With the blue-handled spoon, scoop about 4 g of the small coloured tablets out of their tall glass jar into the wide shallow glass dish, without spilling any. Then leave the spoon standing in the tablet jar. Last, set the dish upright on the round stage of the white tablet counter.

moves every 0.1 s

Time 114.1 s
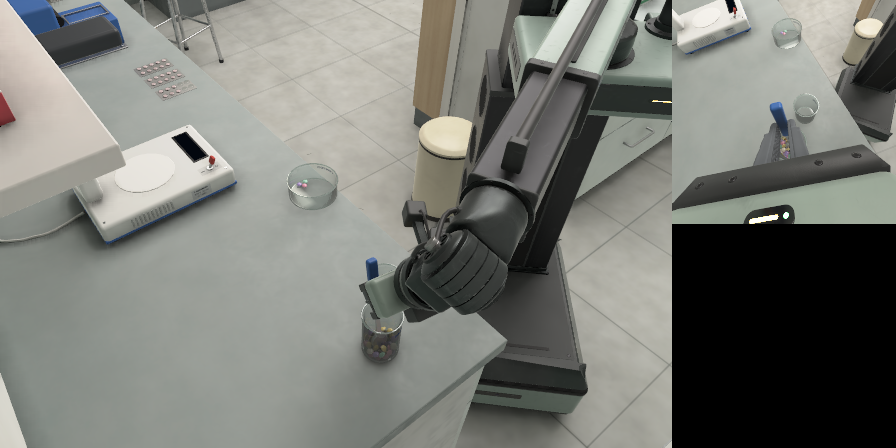C546 R508663374473582551588500547015e538608361

hold
hold
R500499500
R500497500
hold
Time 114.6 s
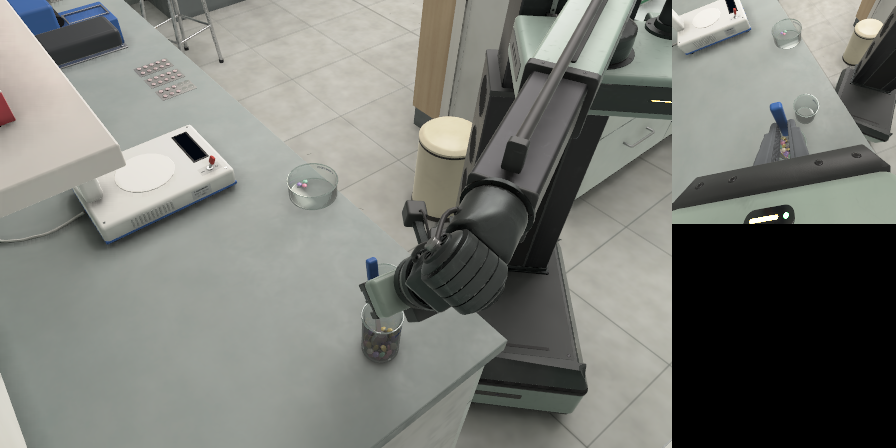C546 R508662374473581551588500547015e539608361

hold
hold
hold
hold
R500502500498500499500
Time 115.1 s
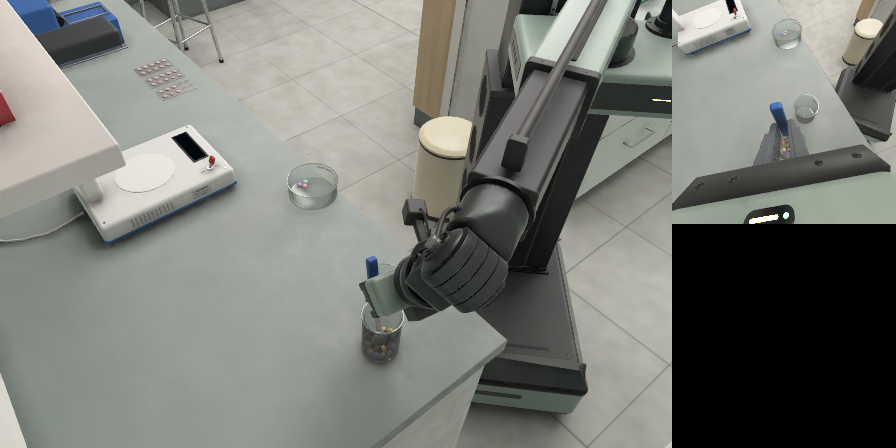C546 R508662374473582551588500547015e539607361

R500504500497500498500
R500503500
hold
R500501499499500500500
hold
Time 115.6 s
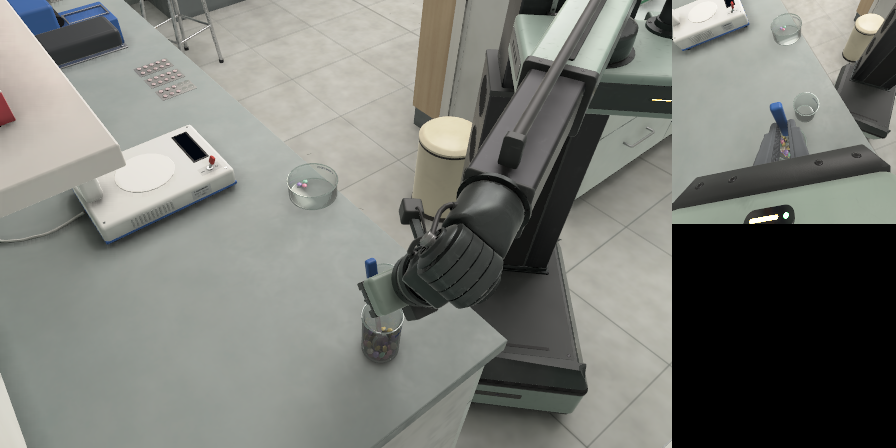C546 R508663374474583549588500547015e538607363

R500500500
R500499500
R500497500
R500496500
hold
